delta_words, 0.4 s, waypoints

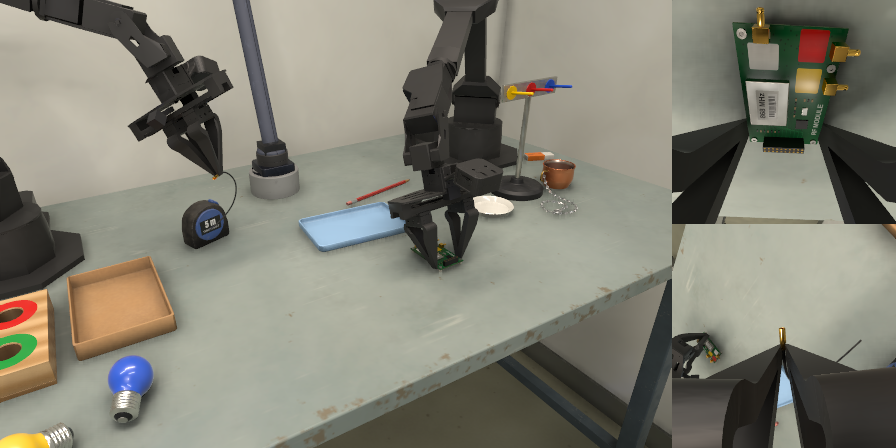R -170 228 635, 44 89 -12, -86 45 22, 2. L 151 379 635, 16 95 -26, 87 -1 50, 44. Camera 394, -2 45 89, 100 4 0

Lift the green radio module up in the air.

R right 0 tipaway 0 close 2 L near 1 tipaway 0 open 19
